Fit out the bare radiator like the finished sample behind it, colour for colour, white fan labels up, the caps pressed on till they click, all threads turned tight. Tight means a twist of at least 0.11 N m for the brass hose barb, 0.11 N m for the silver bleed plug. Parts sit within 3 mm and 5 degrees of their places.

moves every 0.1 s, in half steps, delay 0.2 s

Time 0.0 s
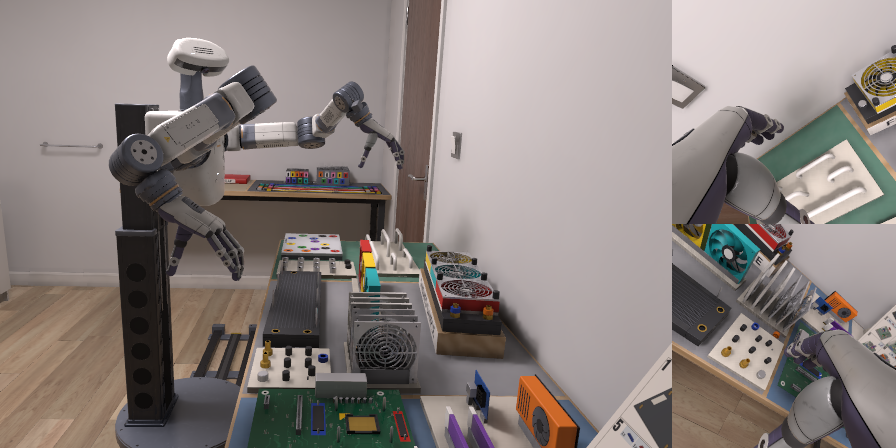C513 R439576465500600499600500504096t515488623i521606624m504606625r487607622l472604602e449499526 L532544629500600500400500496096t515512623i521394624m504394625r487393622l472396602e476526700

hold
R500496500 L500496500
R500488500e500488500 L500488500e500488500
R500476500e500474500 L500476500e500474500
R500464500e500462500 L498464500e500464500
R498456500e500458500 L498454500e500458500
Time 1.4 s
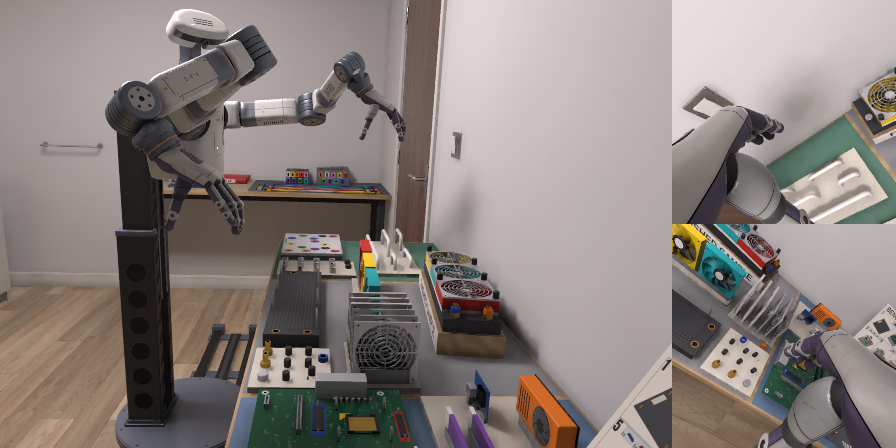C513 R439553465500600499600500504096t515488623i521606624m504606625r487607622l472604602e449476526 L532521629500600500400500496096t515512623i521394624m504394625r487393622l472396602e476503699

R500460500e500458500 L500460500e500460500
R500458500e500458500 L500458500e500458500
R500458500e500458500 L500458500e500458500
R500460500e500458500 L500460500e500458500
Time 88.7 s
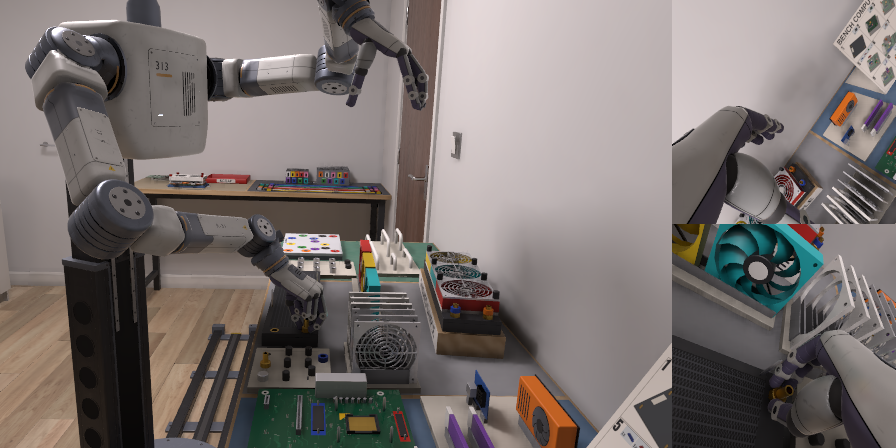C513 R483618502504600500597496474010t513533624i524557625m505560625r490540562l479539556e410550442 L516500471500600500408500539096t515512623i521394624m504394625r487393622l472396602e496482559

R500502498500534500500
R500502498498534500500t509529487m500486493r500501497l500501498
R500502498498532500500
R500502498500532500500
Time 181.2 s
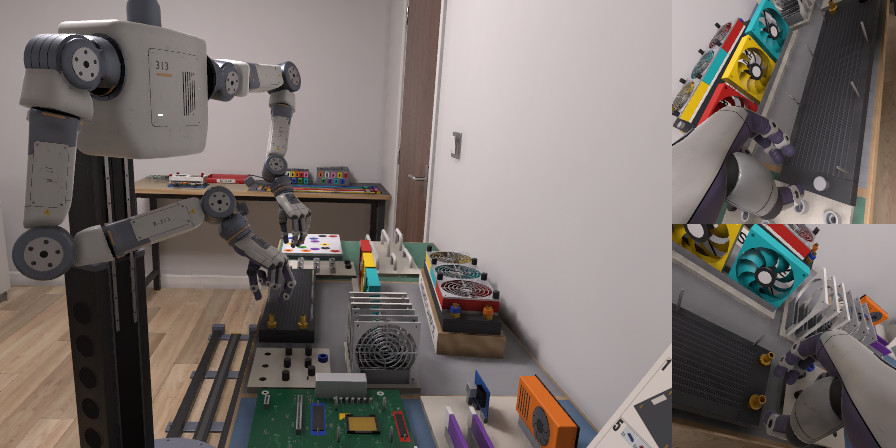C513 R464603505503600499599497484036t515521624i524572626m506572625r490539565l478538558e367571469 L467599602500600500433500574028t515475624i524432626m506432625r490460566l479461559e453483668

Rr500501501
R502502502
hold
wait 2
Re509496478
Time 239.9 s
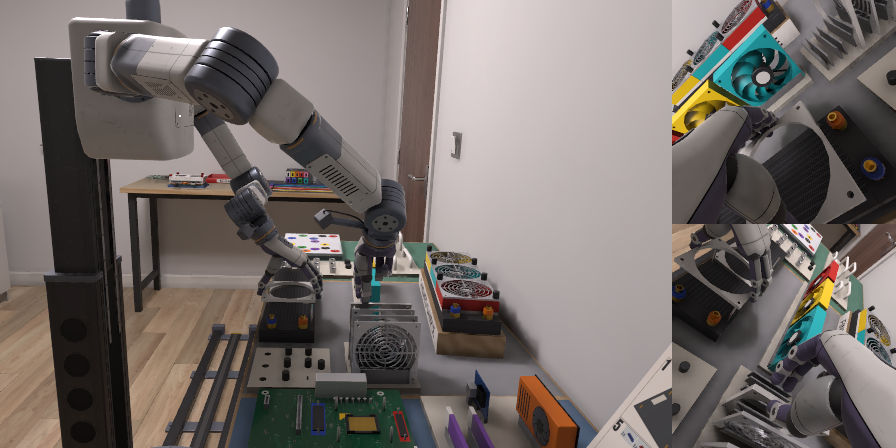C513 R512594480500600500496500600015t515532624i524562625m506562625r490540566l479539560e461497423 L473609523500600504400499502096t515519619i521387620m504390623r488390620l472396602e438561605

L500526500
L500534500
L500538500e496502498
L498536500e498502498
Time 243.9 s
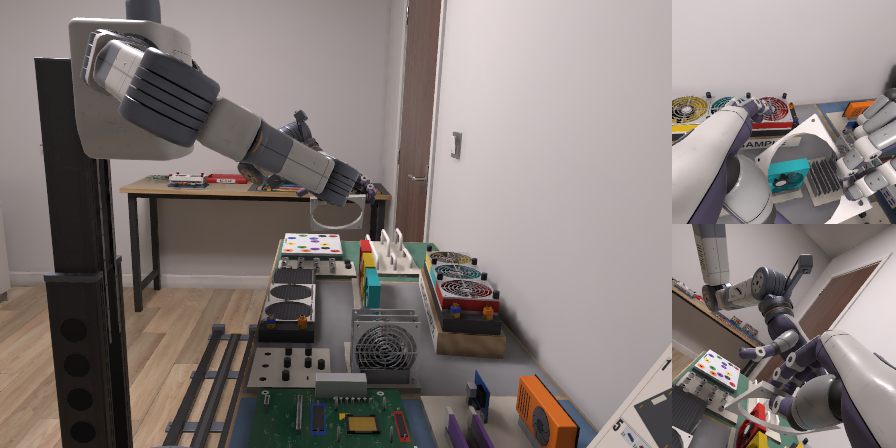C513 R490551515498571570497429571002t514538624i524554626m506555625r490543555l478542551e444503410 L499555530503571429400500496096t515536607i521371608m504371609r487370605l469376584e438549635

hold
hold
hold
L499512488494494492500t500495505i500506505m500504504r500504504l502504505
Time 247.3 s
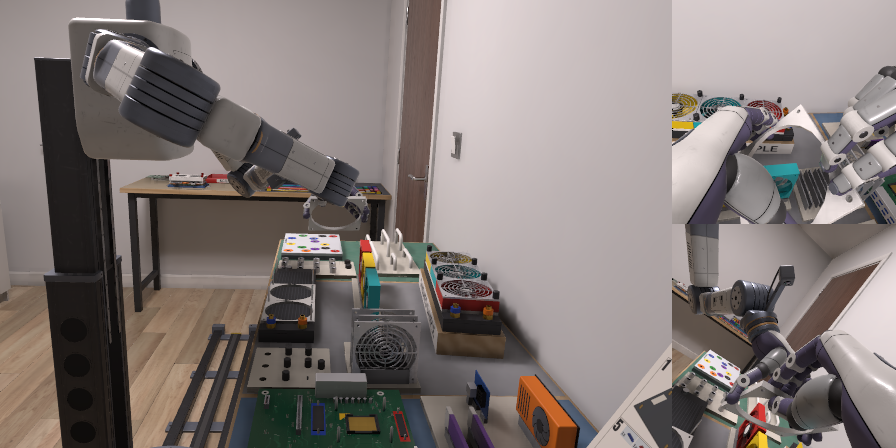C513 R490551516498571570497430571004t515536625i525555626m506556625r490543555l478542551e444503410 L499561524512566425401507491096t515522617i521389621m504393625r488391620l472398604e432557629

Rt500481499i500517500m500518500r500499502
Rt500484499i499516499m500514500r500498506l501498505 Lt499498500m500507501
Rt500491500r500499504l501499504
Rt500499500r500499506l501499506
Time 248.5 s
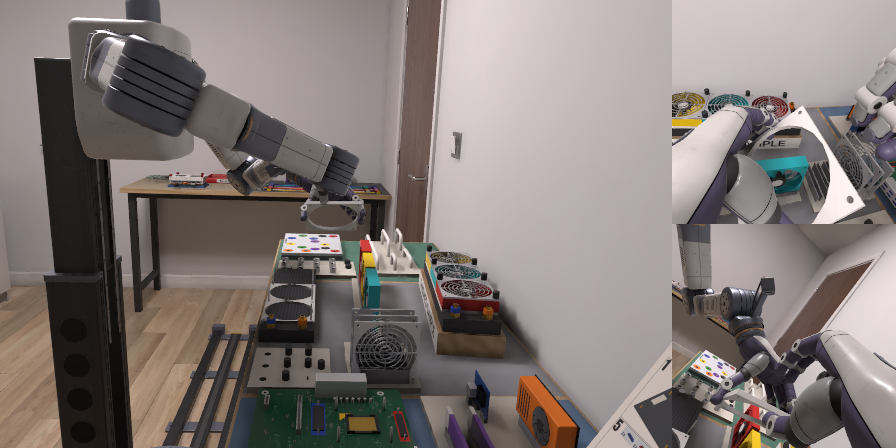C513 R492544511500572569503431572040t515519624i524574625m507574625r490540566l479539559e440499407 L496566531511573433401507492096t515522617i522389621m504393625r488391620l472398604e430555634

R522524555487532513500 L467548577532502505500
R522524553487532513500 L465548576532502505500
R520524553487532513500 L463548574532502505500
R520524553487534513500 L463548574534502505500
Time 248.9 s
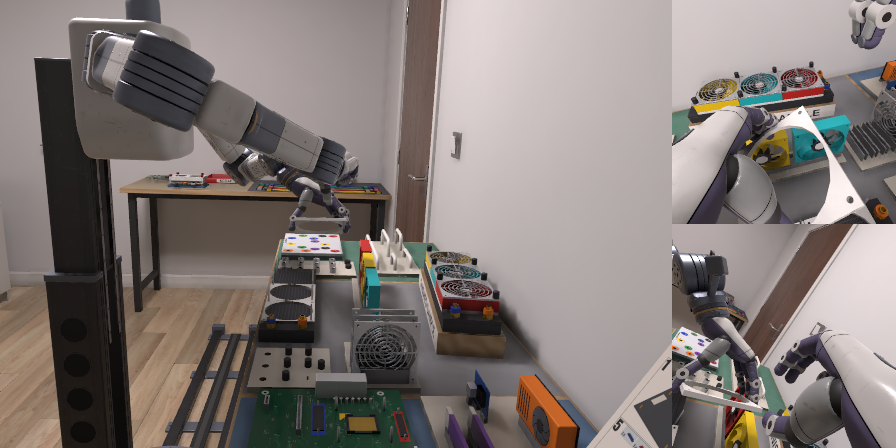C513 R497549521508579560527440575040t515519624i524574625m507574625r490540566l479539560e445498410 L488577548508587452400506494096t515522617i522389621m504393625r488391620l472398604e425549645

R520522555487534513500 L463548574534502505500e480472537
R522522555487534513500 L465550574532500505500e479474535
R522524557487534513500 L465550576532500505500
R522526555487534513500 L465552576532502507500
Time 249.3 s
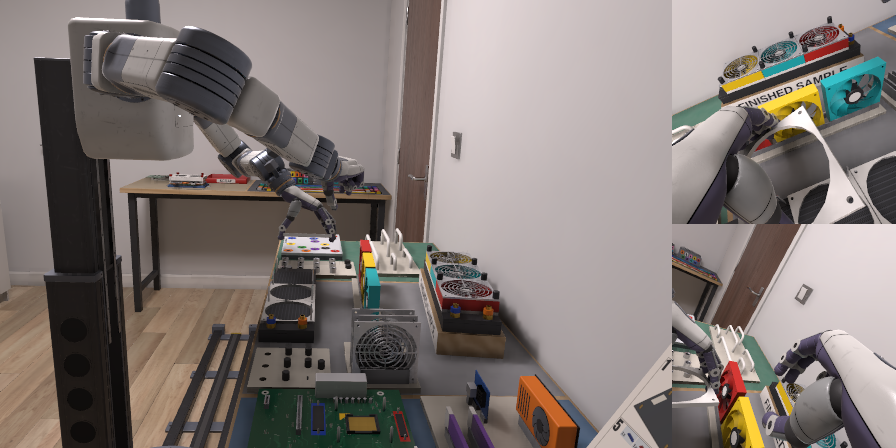C513 R501554532513586550551451571040t515519624i524574625m507574625r490540566l479539560e457495419 L480587565505597474400504496096t515522617i522389621m504393625r488391620l472398604e419544653

R522524553487532513500 L467552571532502505500t499499500i499507502m501508501r500502501
R522524553487532513500 L471556561528500505500
R522522555486534511500 L482556537518500503500
R522522555486534511500 L493546516
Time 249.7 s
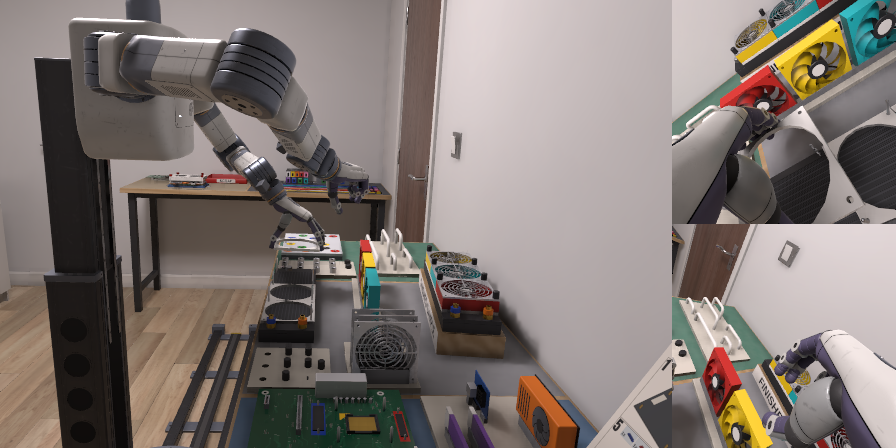C513 R506560544515592537571464561040t515519624i524574625m507574625r490540566l479539560e470494434 L472599581501600497400501497096t516522617i521389621m504394625r488391620l472398604e413541658

R524524555487532513500 L498524504
R524526555487532513500
R524524555487532513500 L500500500
R522524553487532513500e526502605
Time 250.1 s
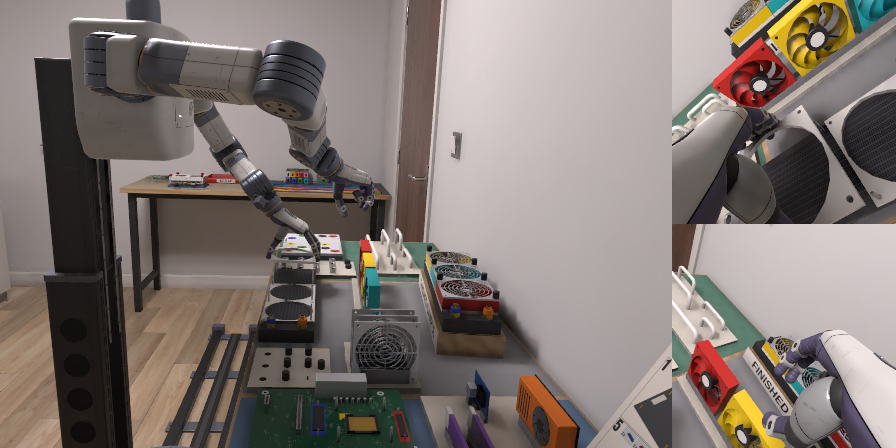C513 R511565555514596524587477544040t515519624i524574625m507574625r490540566l479539560e480495454 L471605583500600500400500497096t516522617i521390621m504394625r488391620l472398604e412542658

R522524553487532513500 Lt497499500r501502501e506496502
R524524555487534513500
R524524557487534513500
R522532555487532513500 Lt498498501m500507501r500503501
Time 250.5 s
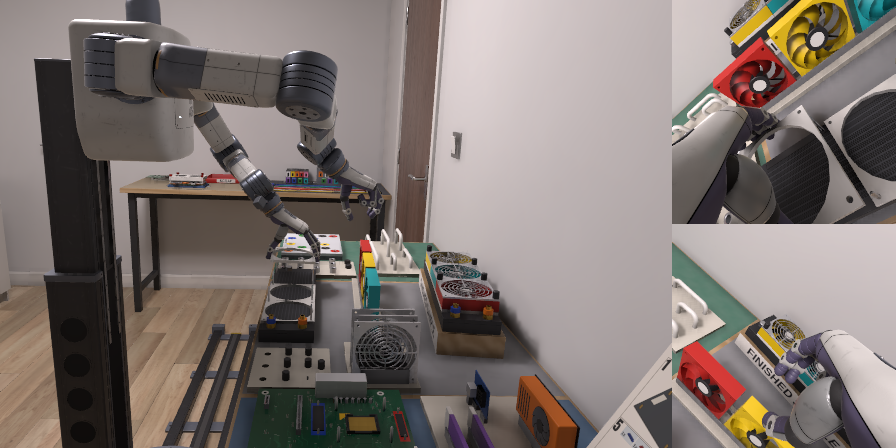C513 R516570566508599512597489523040t515519624i524574625m507574625r490540566l479539560e484496476 L471605583500600500400500497096t515523617i521390621m504394625r488392621l472398604e413541658

R524544553487530513500e484558601
R520556545488526510500e473580583
R509566524e470590545
R504556504498506500500e477568515
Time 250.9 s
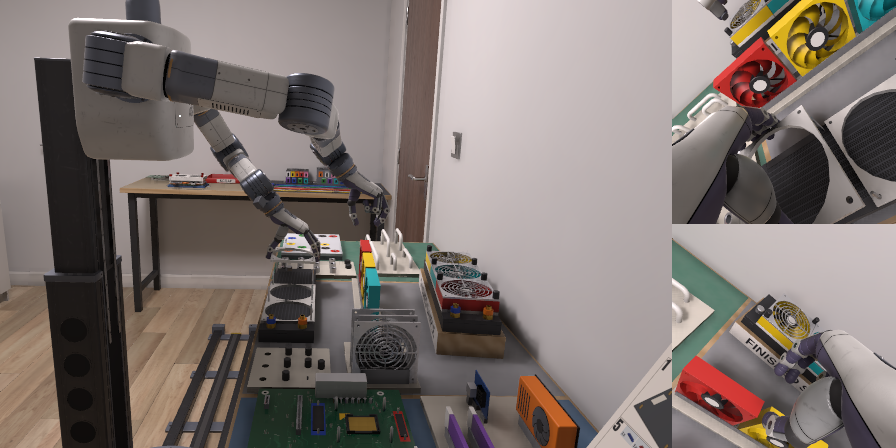C513 R520580577500600501600500502040t515519624i524574625m507574625r490540566l479539560e480508497 L471605583500600500400500497096t515523617i521390621m504394625r488392621l472398604e413541658

R502532496500502498500e486540501
Re496512498
hold
hold
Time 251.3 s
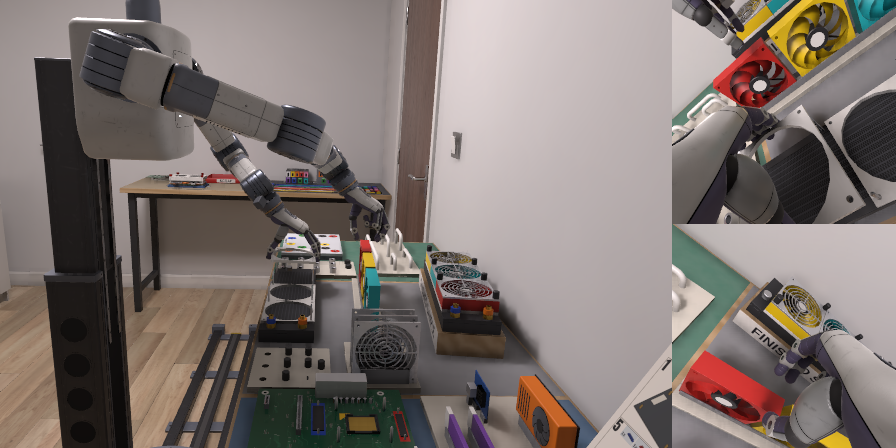C513 R520587578500600500600500500040t515519624i524574625m507574625r490540566l479539560e477517499 L471605583500600500400500497096t515522617i521390621m504394625r488392621l472398604e413541658

hold
R500512498 L504512500500506496500
R500524498e490524500 L506522498500510492500
R500530498e488530501 L504520498500508494500
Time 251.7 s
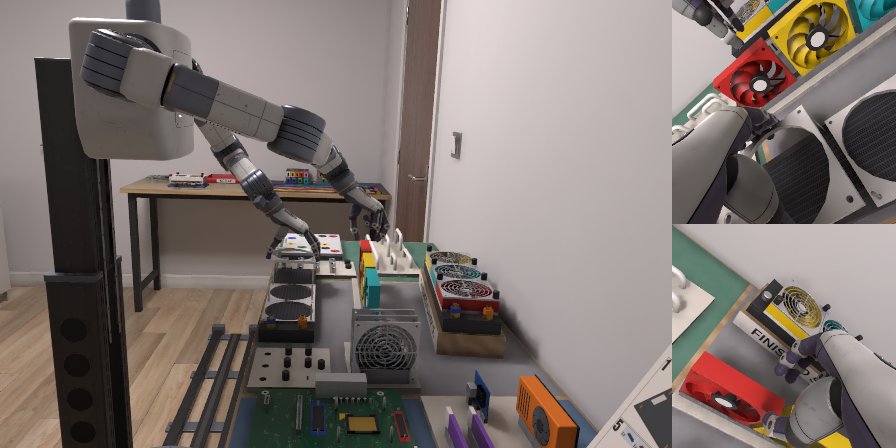C513 R520588578500600500600500500040t515519624i524574625m507574625r490540566l479539560e477518499 L472606583501600500400501499096t515522617i521390621m504394625r488392621l472398604e412541658

R500528500e488528503 L502516500
R502528500e488526503 L500512500
R502526498e488524503 L500512500
R500516498 L500516500
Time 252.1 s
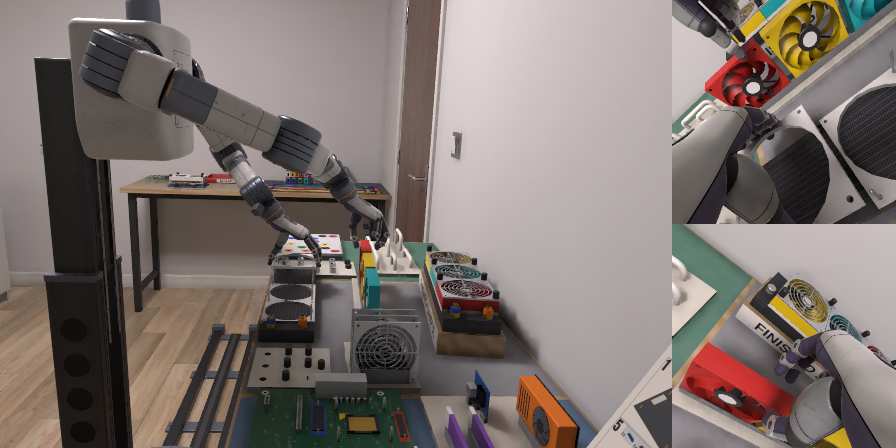C513 R520594578500600500600500500040t515519624i524574625m507574625r490540566l479539560e474524499 L472610583504600499400504502096t515522617i521390621m504394625r488392621l472398604e411542658

L500524500
L500534500
L500540500
L500536500
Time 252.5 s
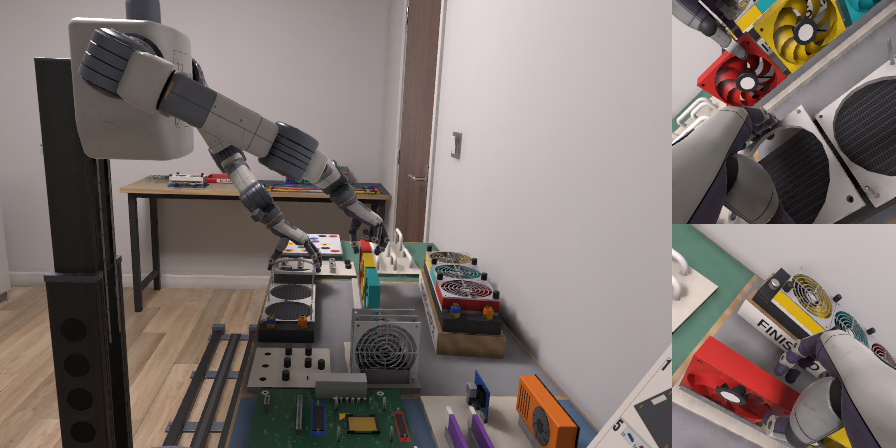C513 R520596577500600500600500500040t515519624i524574625m507574625r490540566l479539560e473526499 L472615583504600499400504502096t515522617i521390621m504394625r488392621l472398604e411544656

L500530500
L500518500
L498512500500500500500
hold
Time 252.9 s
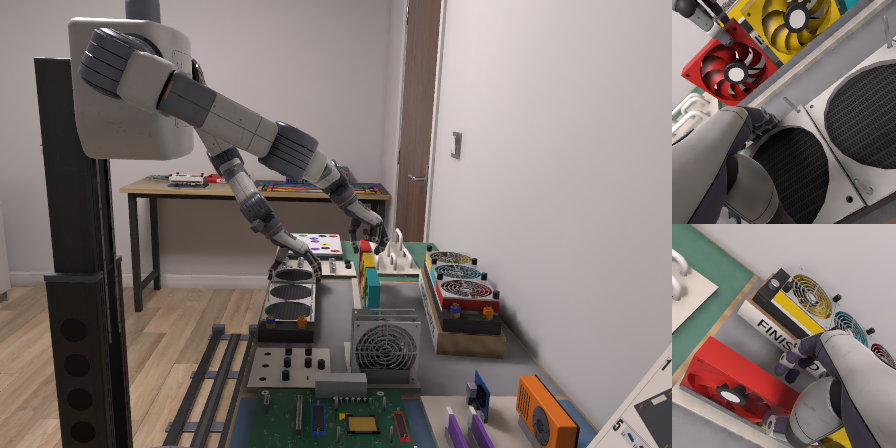C513 R520596577500600500600500500040t515519624i524574625m507574625r490540566l479539560e473525499 L472621583505600499400505503096t515522617i521390621m504392625r488392621l472398604e410546654

hold
Rt500505500i500496500m500495500 Lt500499501i500505502m500507502
Li500502501m500502501r500501500
Rt500504500i500496500m500495500 Lt500501499i500499499m500499499r500499499l500499499
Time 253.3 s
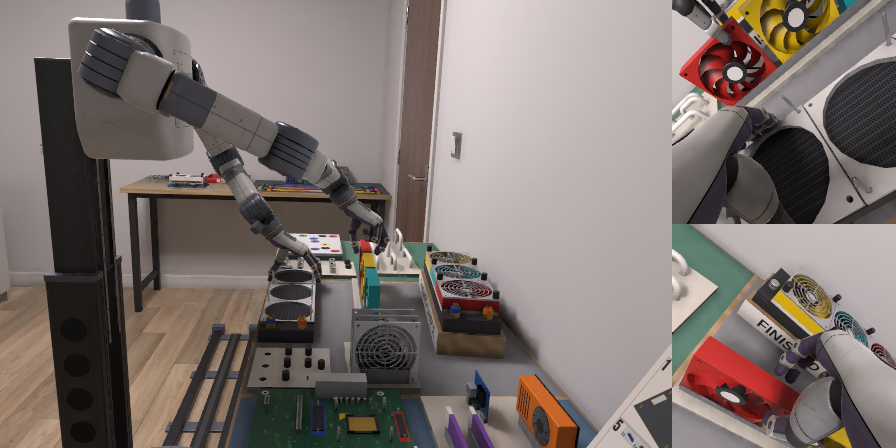C513 R520596577500600500600500500037t515520624i524573625m507573625r490540566l479539560e473525499 L472621583505600499400505503096t516523617i521390621m504392625r488392621l472398604e410546654

Rt500504500i500496500m500495500 Lt501502498i500497498m500497498r500496498l500497498
Ri500496500m500495500 Lt500504497i500495497m500495497r500494497l500494496
Rt500504500i500496500m500495500 Lt498512490i500485488m500482486r500484489l499482486
Rt500504500i500496500m500495500 Lt498511489i500485488m500485488l499484487
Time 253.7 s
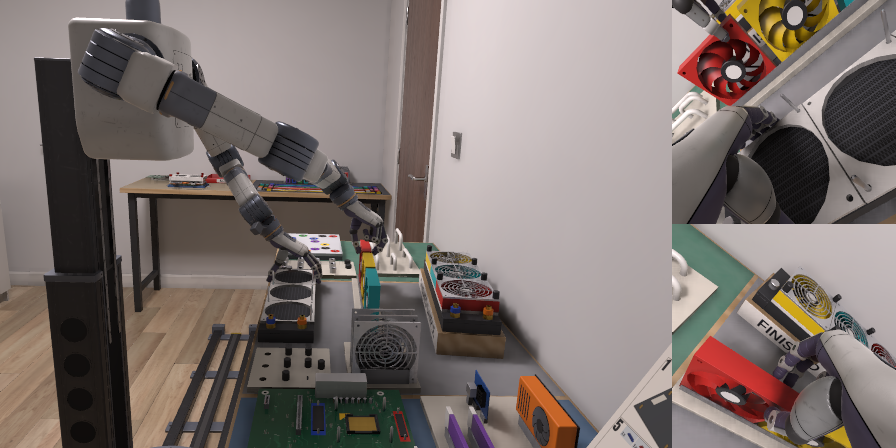C513 R520596577500600500600500500026t515526624i524568625m507566625r490540566l479539560e473525499 L472622583504600499400504503096t517526615i521386619m504389623r488388619l471395602e410546654

Rt500499500i500496500m499500500 Lt499509492i500490492m500489491
Ri500496500 Lt502505496m500494496r500493494l499495494
Rt500502499i499500500m500498499 Lt501500500l499496495
Rt501517496i499495498m500492497r500500499l500500499
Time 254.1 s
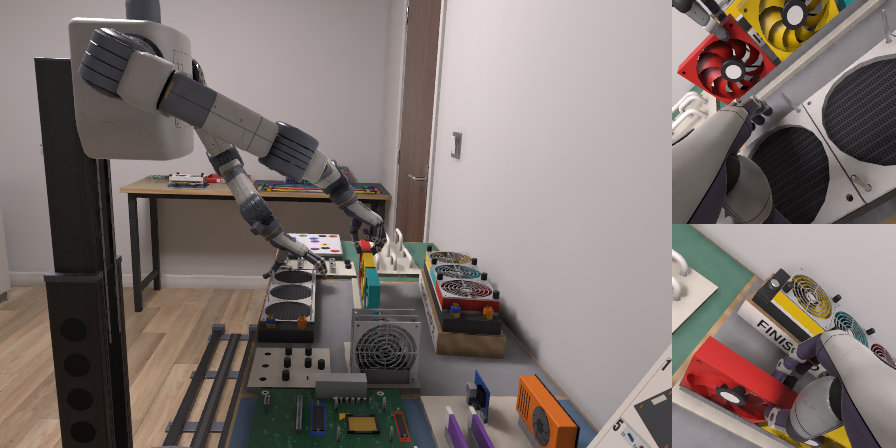C513 R520596577500600500600500500024t515525624i524564625m506565626r490540566l479539560e474525499 L472622583504600499400504503096t515536607i521372608m504372610r488373608l470379588e410546654

Rt503529490i498489496m500486494r500500497l501500497
R500496500t504535486i498484494m499482492 L502496500
R500476500r500500497l501501497e502502494 L500472500
R500452500r500500497e503500488 L502444502
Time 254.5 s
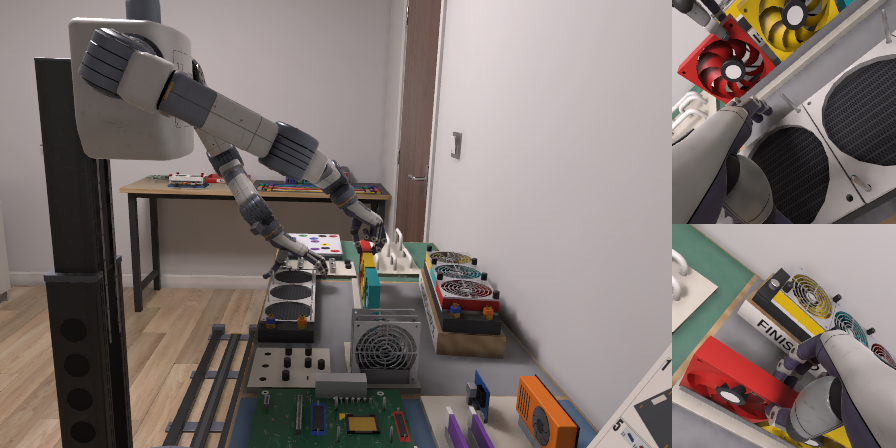C513 R520596577500600500600500500019t515529624i524563625m507563625r491540563l479539557e474525499 L472621583504600499400504503096t515535607i521372608m504370609r488370605l470378587e410546654

R500434500l500500498 L508420502496496496500
R500422498r499500497l500500498 L516408503490490492500e505468524
R500428494506506508500 L522418505486484489500e501474520
R498442490515514515500r500501497l500501498e515474475 L530432507481480483500e495484512
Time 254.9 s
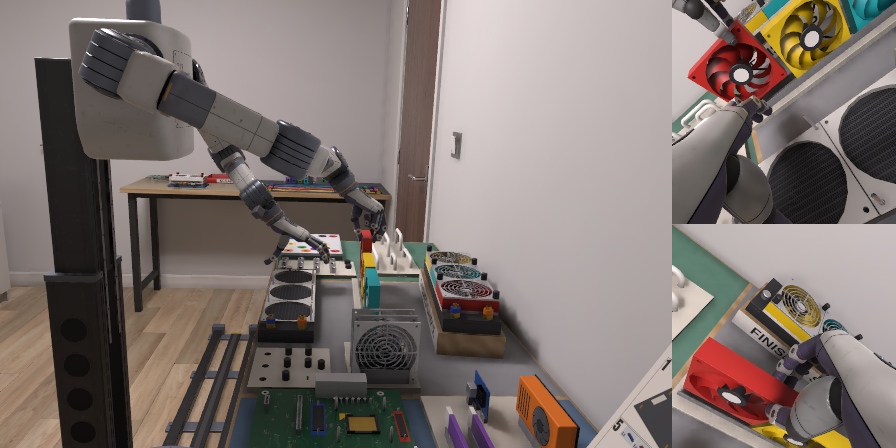C513 R520583577500600500600500500019t515529624i524563625m506563625r490540560l479540554e475523496 L474606583507600496400507499096t515535607i521372608m504370609r488370605l470378587e410541659

R497462484519520519500e511486472 L534442507479476481500
R497476480519520521500e505498470 L536442504477476481500
R497486480521520523500r499501499l500501498 L536442504477478481500
R497490482521522523500 L534444507479478483500
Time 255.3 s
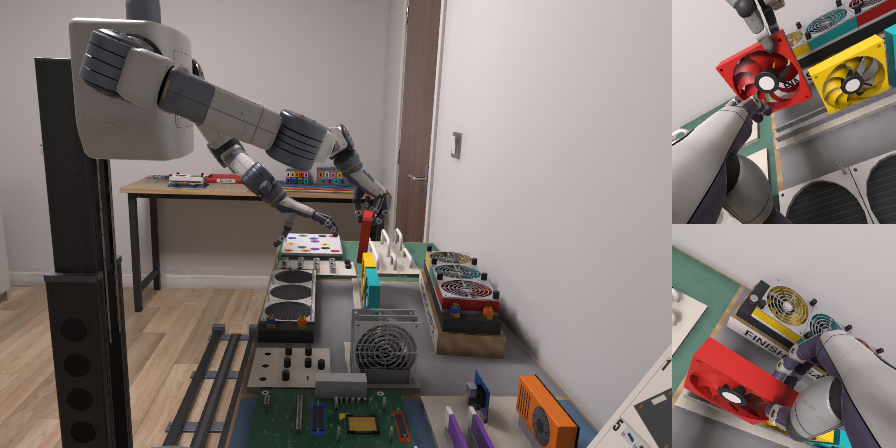C513 R519574575488598513598514488019t515529624i524563625m506563625r490541557l479541552e478520491 L482592584522596483404519480096t515535607i521372608m504370609r488370605l470378587e409539661

R495494480521522523500 L534444507479478483500
R495494480521522523500r500501499 L534444505479478481500
R495494480521522523500 L534444505479478481500
R495494482521520523500 L536444502479476481500e506514490
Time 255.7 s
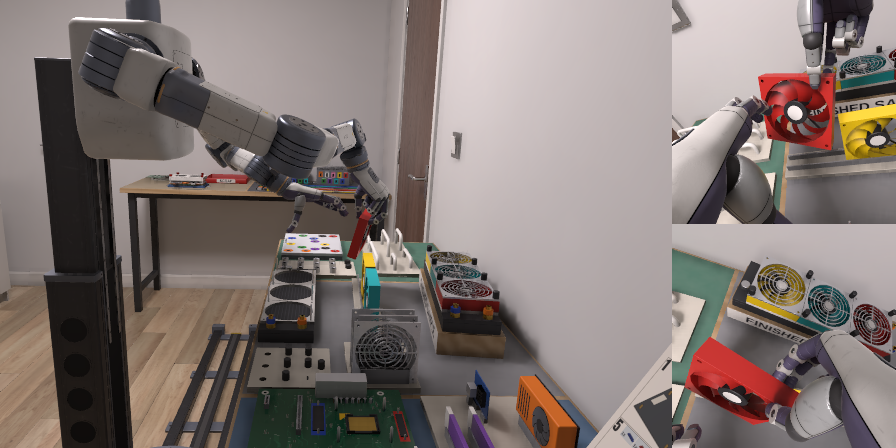C513 R518572571475592530591533476019t515529624i524563625m506563625r490542557l478542551e477523484 L490579585538589474412527462096t515535607i521372608m504370609r488370605l470378587e408539660

R495496482523520523500 L536446502479476481500
R495496480523522523500 L538448502479478481500
R493496480521522523500 L546462498479478483500
R493496480521522523500 L556482490481480485500
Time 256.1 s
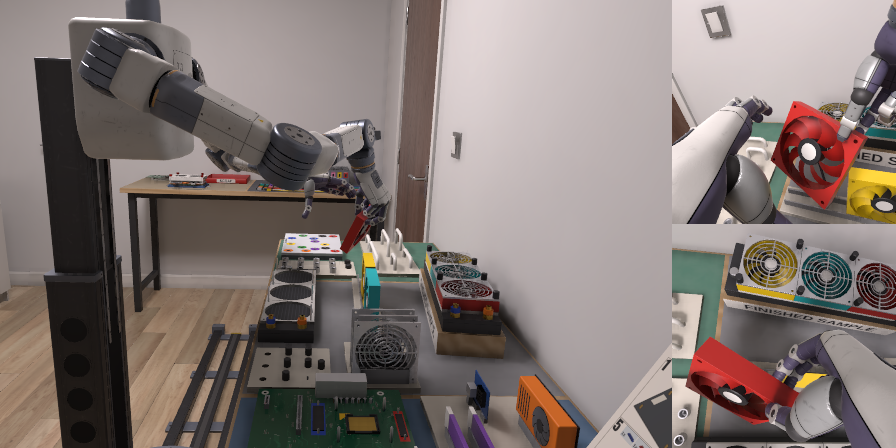C513 R517571568466581549580552469019t516529624i524563625m506563625r490542556l478542551e475527478 L498567585555578469424531443096t515535607i521372608m504370609r488370605l470378587e409543657

R495496480521520523500 L553510484490488490500
R495496482521518521500 L543530482e523524469
R498496490512512511500 L521526487
L506510496
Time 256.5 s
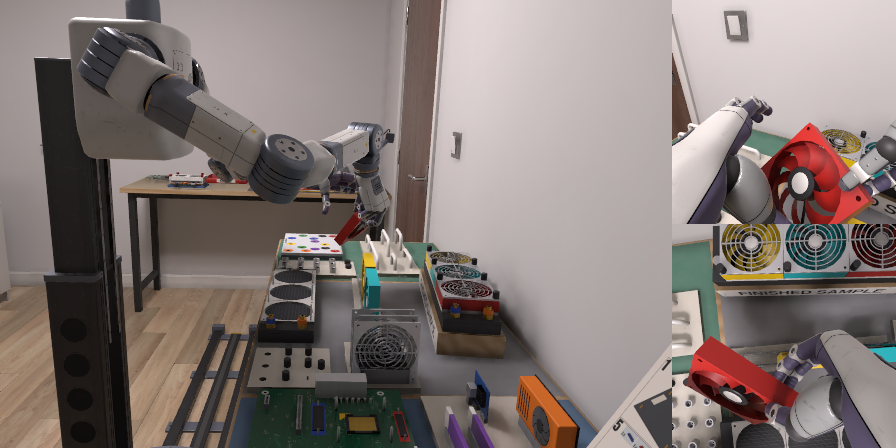C513 R515569565463566565564569467019t516529624i524563625m506563625r490542556l478542551e472532472 L510568582563571468432530433096t515535607i521372608m504370609r488370605l470378587e414550649

hold
hold
hold
Rt502533486
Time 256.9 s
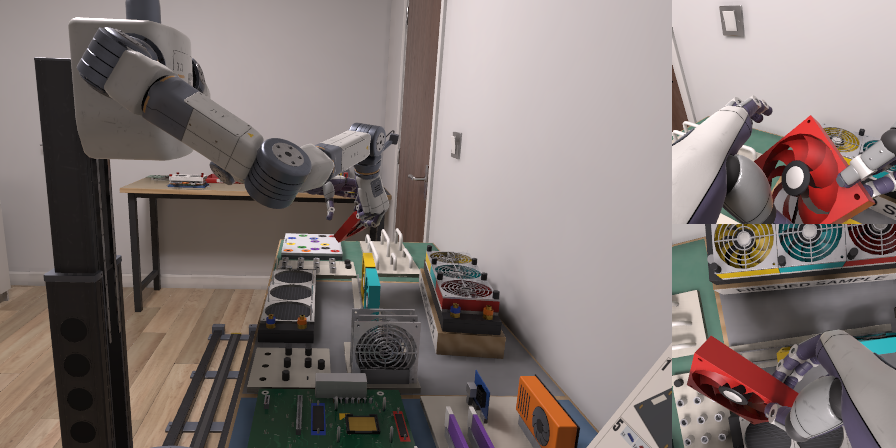C513 R515569565463564567563571467019t516529624i524563625m506563625r490542556l478542551e471533471 L510569582563570468432531433096t515535607i521372608m504370609r488370605l470378587e414551648

R500500498 L506506498496500502500t500495505i500504504m500506505r500505504l502505506
L516520493488498505500
L524528489486498507500i500505504m500506504r500505504l501505505
L527532487t500497502i500506504m500505504r500504504l500505505
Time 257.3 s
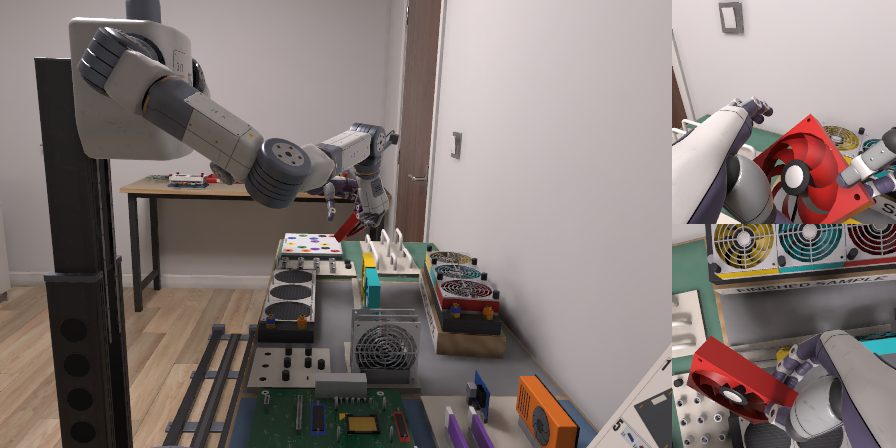C513 R515569564463564567563570467019t516529624i524563625m506563625r490542556l478542551e471533471 L512571581562570465432527432096t515532611i521374611m504375613r488374608l472383592e415551647

L522524489i500505504m500505504r500504504l500505504
L510512492498500500500t500497501i500504503m500505503r500505504l500505504
Lt500497502i500504504m500505504r500506504l500504503
Li500505504m500505504r500506504l500504503
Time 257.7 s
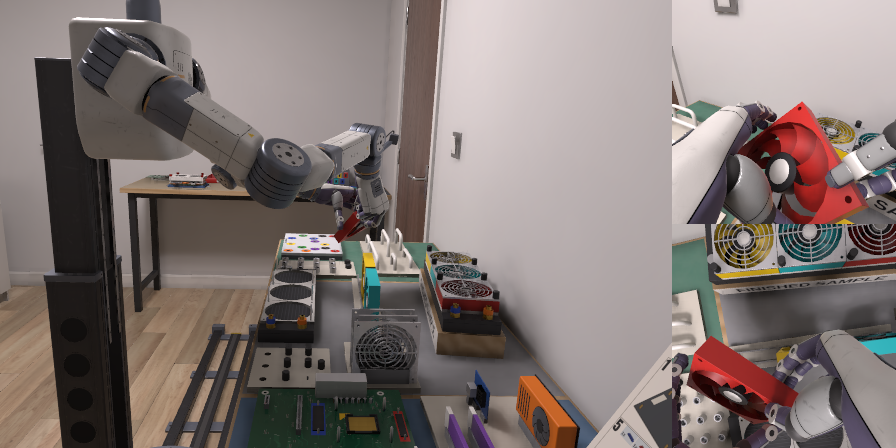C513 R515569564463564567563570467019t516529624i524563625m506563625r490542556l478542551e471533471 L516576579561570463431523431096t515528613i521381616m504382618r488380614l472390598e417554644

Lt500499501i500506504m500505503r500505503l500506504
Lt500499500i500508504m500506503r500505503l500506504
Lt500497502i500503501m500506503r499505503
Lt500496503i500501500m500505503r499505503
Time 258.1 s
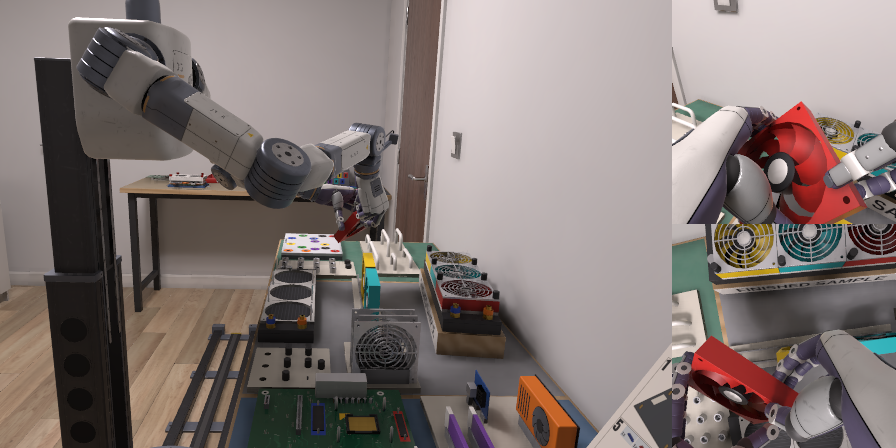C513 R515569564463564567563570467019t516529624i524563625m506563625r490542556l478542551e471533471 L516576579561570463432523431096t515526615i521386620m504388622r488386618l472396602e417554644

R500498502502500500500 Li500502501m501500500r500506503l500499499
Re504494498 Lt500495502i500507503m500502500r500503501
Rt501533486 Lt500488503i500512504m500505500
Lt501483505i500514505m500507501r501504501
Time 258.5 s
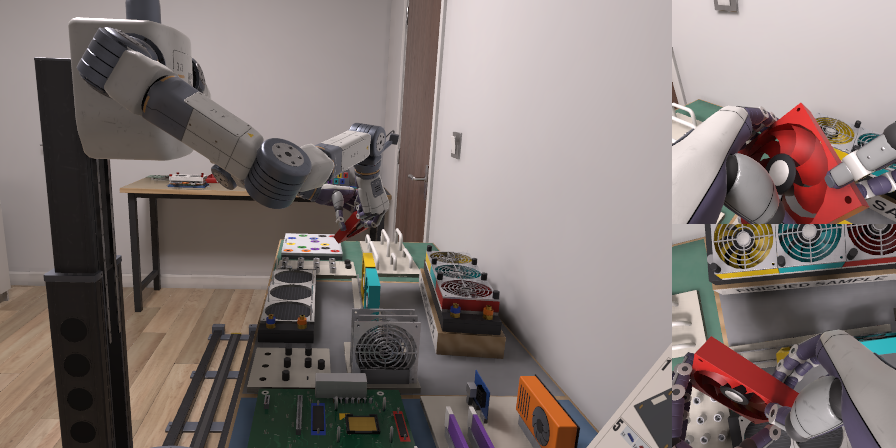C513 R515569564463564567563571467019t516529624i524563625m506562625r490542556l478542551e471532471 L516576579561570463432523431096t515522618i521387620m504389623r487390620l472399604e417554644

Lt500486504m500507501
R498500500t500517495i499492498m500491497 L500500500i500515505m500508501
Rt500499500i500499500m500499500 Lt499489503
Rt500498500i500502500m500502500 Lr501506502
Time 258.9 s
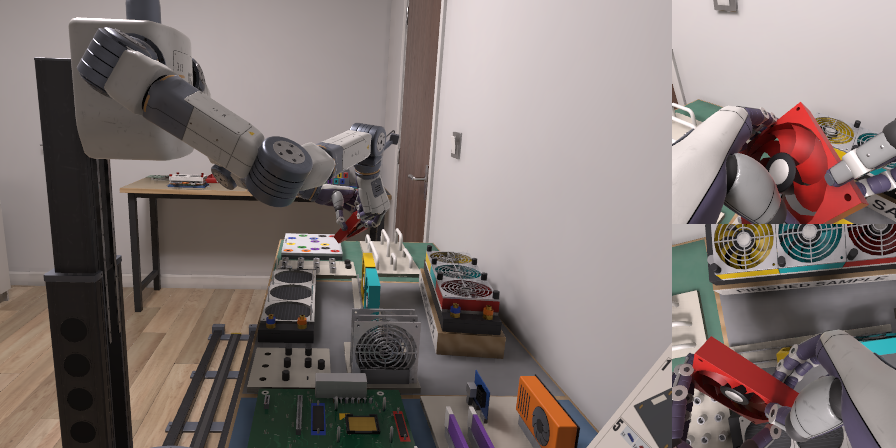C513 R515569564463564567563571467019t516529624i524564625m506563625r490542556l478542551e472532470 L516576579561570462431523431096t516518619i521386620m504389623r487389620l473399604e416554644

Rt500496500i500504500m500504500
Rt500491500i500510500m500510500r500499502l500499501
Rt499492500i500511500m500511500r500497503l501498505 Lt498490502i500517505
Rt499495500i500507500r500499506l500499504
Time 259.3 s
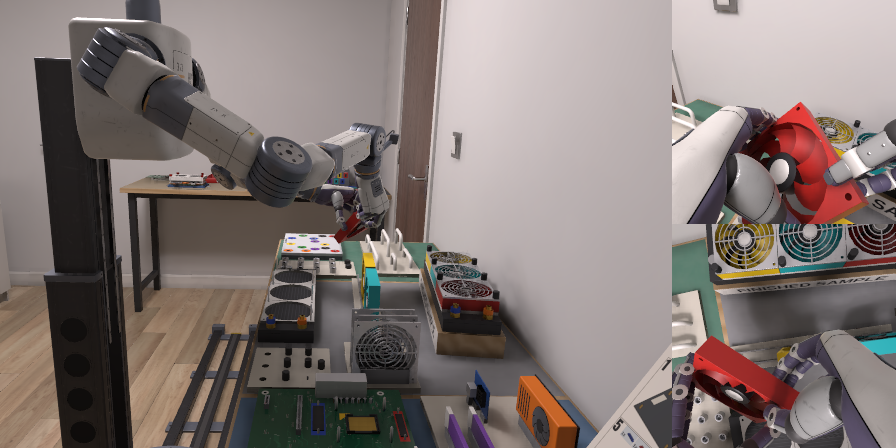C513 R515569564463564568563571467030t516524624i524570625m507569625r490542557l478541551e472532470 L516576579561570462431523431096t516519619i521387620m504389623r487389620l473399604e416554644

Ri500501500m500502500r500499504l501498504
R506492490i500498500m500499500l500499504 Lt496490503m501509502
R513478475t500501500r500500502l501499504
R518468457496498498500t500501500r500500502 L487504485506506504500
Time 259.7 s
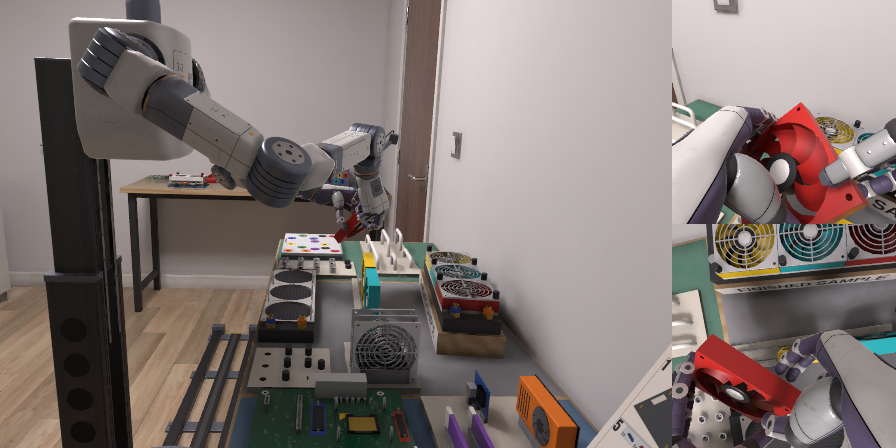C513 R515569564463564568563571467042t515518624i524575625m507575625r490540562l479539557e472532470 L516576579561570463431523431096t516519619i521388620m504390623r487390620l473399604e417554644

R520468443492492492500r500500502 L468512455514514511500e514500493
R517480435487486485500r500500502 L453518432521520517500t497490502i499515504m500508501
R507498440483480481500r500500502 L447520424523524519500
R502512446479478479500 L445522426525524519500
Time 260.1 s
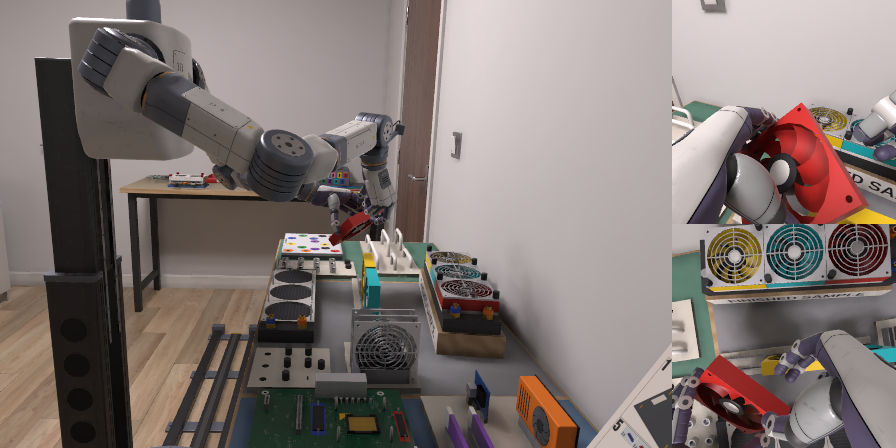C513 R519563553464570562568565467040t515519624i524574625m507575625r490540565l479539559e472528463 L510578571553577464424523439096t515520619i521388621m504390623r488390620l473399604e419554642

R500514450477478477500 L447520428523524519500e527512467
R498514450477478477500 L447522428523524519500e530512461
R498516448479478477500 L447522428523524519500e528516453
R498516448479478477500 L447522424523524519500e528518445
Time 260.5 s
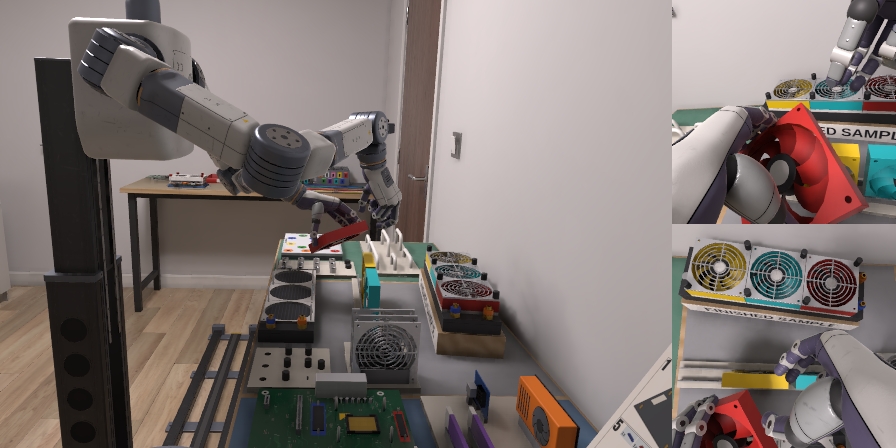C513 R520566540468584544583547470040t515519624i524574625m507575625r490540566l479539559e471525455 L498584556535589471412521458096t515520619i521389621m504390623r488390620l473399604e424557634

R498516448479478477500 L447522424523524519500e528516441
R498516450479478477500 L447522426525524519500e527514435
R498516450479480477500 L447524426523524519500t498491502i500515505r500506502e525512431
R498518450479480477500 L449524426523524519500e523512427
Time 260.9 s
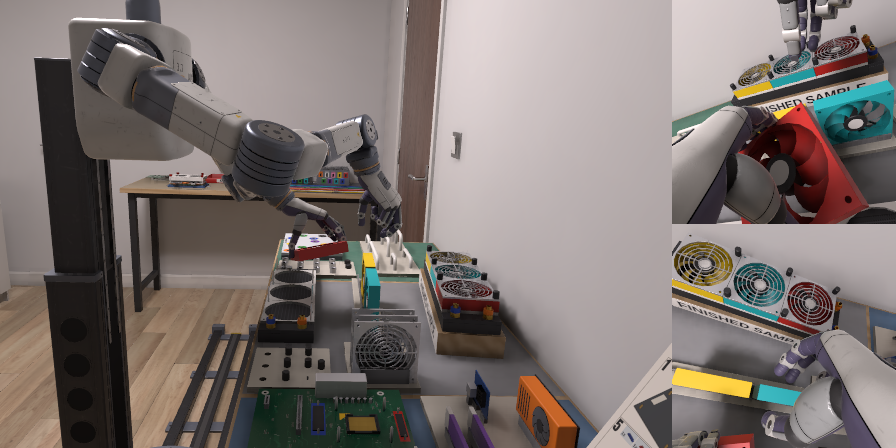C513 R520570528478594526594528479040t515519624i524574625m507575625r490540566l479539559e469523447 L486589540518597483404513477096t515520619i521389621m504390623r488390620l472399604e430561621

R496520448479478477500 L447526426523524519500e521510423
R496526448479478479500 L455534438519520517500e511508435
R496538450479480479500 L472546459512512509500e500506460
R498554462483484483500 L485542481506506506500
